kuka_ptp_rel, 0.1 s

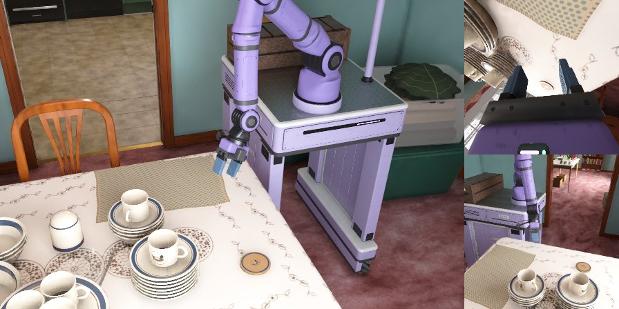R joints 71 43 13 130 20 -24 -104, 502 -538 134, 24 -45 -86, -28 82 -50, 57. Camera 1862 -991 1133, -79 28 -55, 32 95 2

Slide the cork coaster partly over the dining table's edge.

PTP_REL {A1 -2.93, A2 0.98, A3 -0.90, A4 -2.03, A5 1.13, A6 -0.46, A7 -0.08}
GRIP(53.9)
